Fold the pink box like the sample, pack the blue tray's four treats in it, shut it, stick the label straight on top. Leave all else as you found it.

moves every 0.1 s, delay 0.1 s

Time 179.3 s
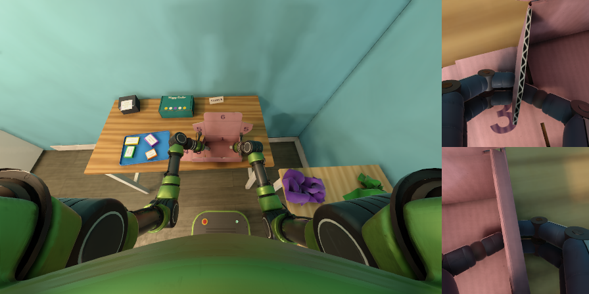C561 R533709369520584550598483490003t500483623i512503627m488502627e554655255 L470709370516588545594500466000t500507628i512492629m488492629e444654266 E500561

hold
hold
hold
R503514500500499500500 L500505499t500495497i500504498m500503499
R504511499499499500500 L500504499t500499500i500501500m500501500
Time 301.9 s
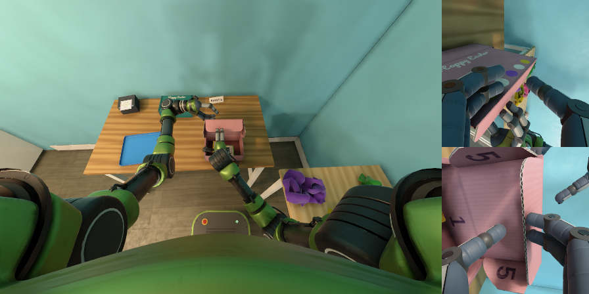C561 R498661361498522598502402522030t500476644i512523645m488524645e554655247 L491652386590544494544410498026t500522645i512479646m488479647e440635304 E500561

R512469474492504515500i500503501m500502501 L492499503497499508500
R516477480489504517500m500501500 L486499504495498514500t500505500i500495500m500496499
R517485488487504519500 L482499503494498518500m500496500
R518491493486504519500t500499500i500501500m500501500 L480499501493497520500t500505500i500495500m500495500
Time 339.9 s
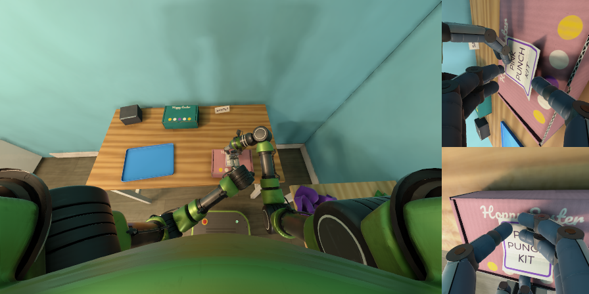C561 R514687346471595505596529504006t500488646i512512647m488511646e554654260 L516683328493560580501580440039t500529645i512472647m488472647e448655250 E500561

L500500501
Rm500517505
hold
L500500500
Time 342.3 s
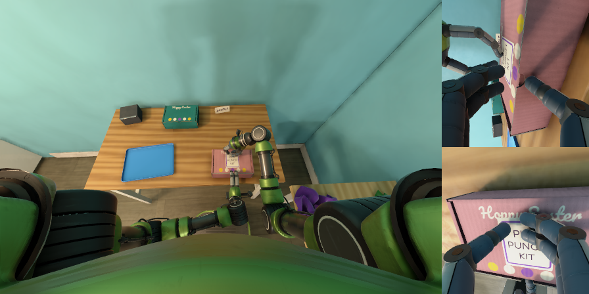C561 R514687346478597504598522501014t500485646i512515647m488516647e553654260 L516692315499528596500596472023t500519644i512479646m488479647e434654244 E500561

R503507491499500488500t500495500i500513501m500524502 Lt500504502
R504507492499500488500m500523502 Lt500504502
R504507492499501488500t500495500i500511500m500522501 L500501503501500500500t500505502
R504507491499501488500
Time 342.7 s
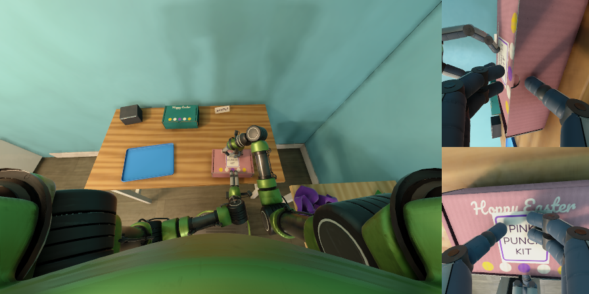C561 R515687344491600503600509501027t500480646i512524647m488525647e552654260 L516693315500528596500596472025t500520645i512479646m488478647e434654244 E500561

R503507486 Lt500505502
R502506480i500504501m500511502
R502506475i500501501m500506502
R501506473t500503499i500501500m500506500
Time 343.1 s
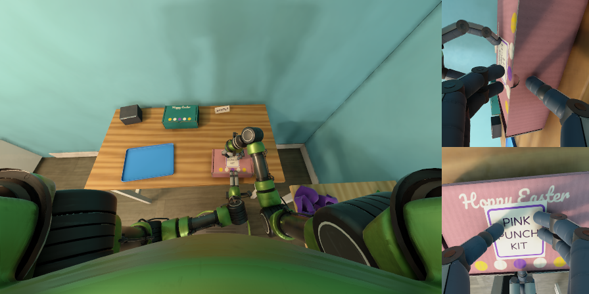C561 R516688341500600503600500500039t500477646i512530647m488536647e552654258 L516693315500528596500596472026t500522645i512479646m488478647e433654244 E500561

R501506472t500513495i500490497m500490498 Lt500504501
R501504473t500521491i500482495m500480496
R504494479t500522490i500480495m500475495
R508482485t500514493i500487496m500477495 L500498500
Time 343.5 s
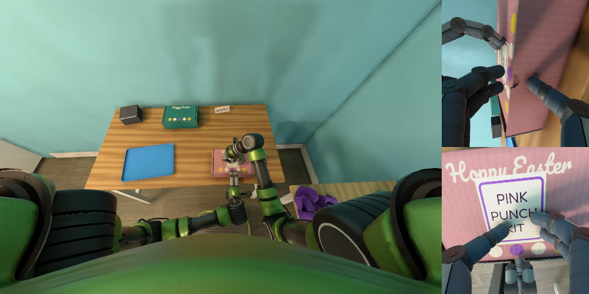C561 R516689332501600503600499500018t500492640i512519644m488535646e554655249 L516693315500528596500596472028t500524646i512479646m488478647e433654244 E500561

R521470490t500502500i500492499m500484497 L500492490500500500500
R537464491t500475510i500512505m500505504 L500482478
R550466491503501500500i500513505 L499467472t500498499
R556471490506501500500t500481506i500511503m500507503 L497454473t500500499i500497500m500498499
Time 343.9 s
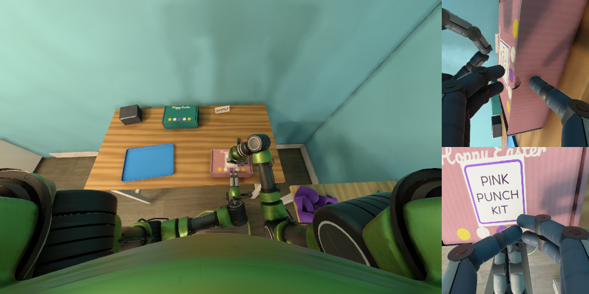C561 R524680328499600503600501500010t500489642i512515645m488518645e555655246 L516690312500528596500596472030t500526646i512479646m488478647e432654244 E500561

R555480491509502499500t500489502i500508501m500506501 L487453480498499498500t500500499
R552487492512502499500t500495500i500504500 L475460487496498496500t500503500i500495501m500496500
R549492493513503499500t500494500i500506500m500506500 L465472494494498495500i500496500m500496500
R547493493514503499500i500504500m500504500 L461481499493498495500t500504500i500496500m500495500
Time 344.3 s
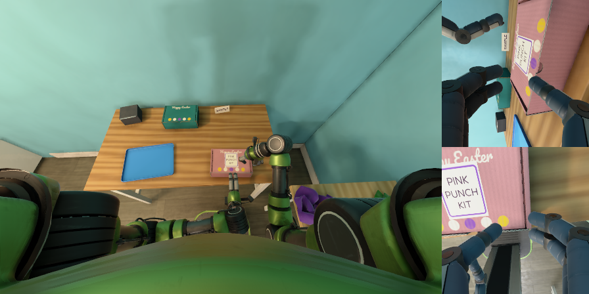C561 R541674326499599513600501498034t500473645i512525646m488525647e554655239 L511676306500530595503595470033t500526646i512475647m488476647e425653244 E500561

R546494493514503499500t500494500i500506500m500506500 L459487501493497495500t500504500i500496500m500495500
R546495493514503500500t500496500m500504500 L459489502493497494500
R546495493514503500500t500494500i500506500m500506500 L460490502493497494500t500504500i500496500m500496500
R544495494513503500500t500496500 L460490503493497494500t500504500i500496500m500496500
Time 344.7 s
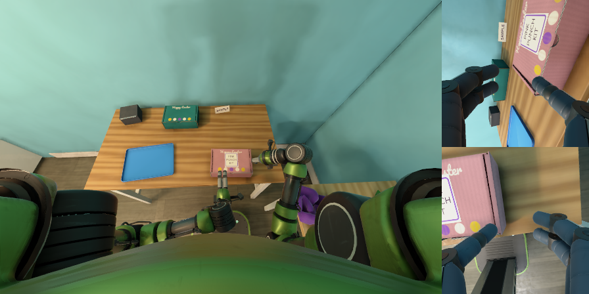C561 R556672324500596528600502495046t500468645i512531646m488531647e550654232 L499672306499538592509592462042t500530646i512471647m488471647e415650238 E500561

R532496495510502499500 L459490503493497494500t500505500i500495500m500495500
L461491503493498494500i500496500
L472493501
L484496500
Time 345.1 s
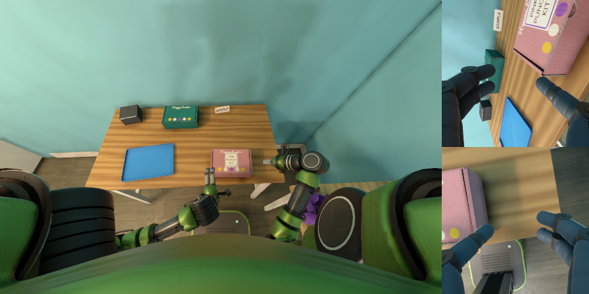C561 R565671323500592538600502493052t500465645i512534646m488534647e546653231 L486669307500546589516588455051t500535646i512467647m488467647e407645228 E500561

R501500500
R501500500 L498499500500499500500
hold
hold
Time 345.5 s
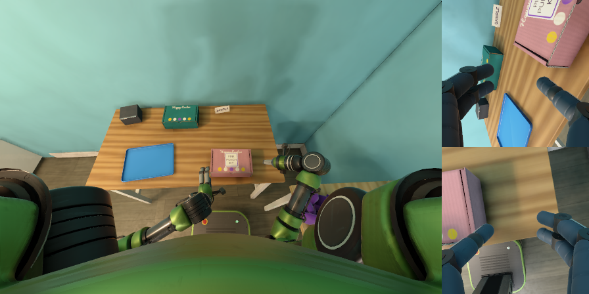C561 R566671323501592538600502493052t500465645i512534646m488534647e546653231 L484669307500547588517587454052t500535646i512466647m488466646e406645227 E500561

hold
hold
hold
hold
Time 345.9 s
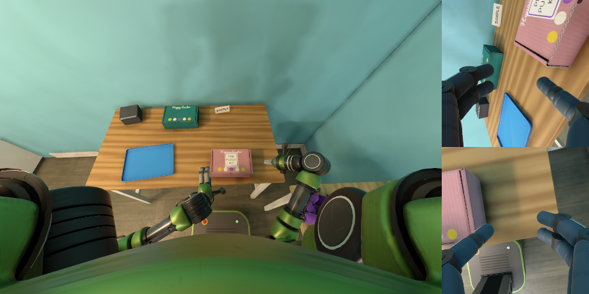C561 R566671323501592538600502493052t500465645i512534646m488534647e546653231 L484669308500547588518587454052t500535646i512466647m488466646e406645227 E500561

hold
hold
hold
hold
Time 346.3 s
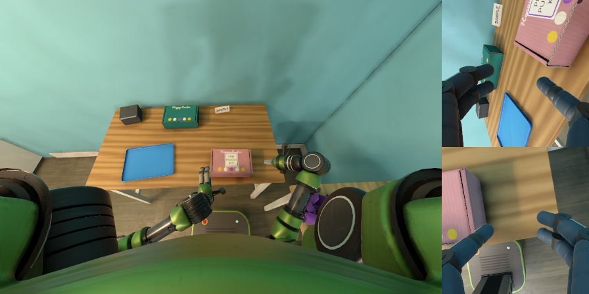C561 R566671323501592538600502493052t500465645i512534646m488534647e546653231 L484669308500547588518587454052t500535646i512466647m488466646e406645227 E500561

done
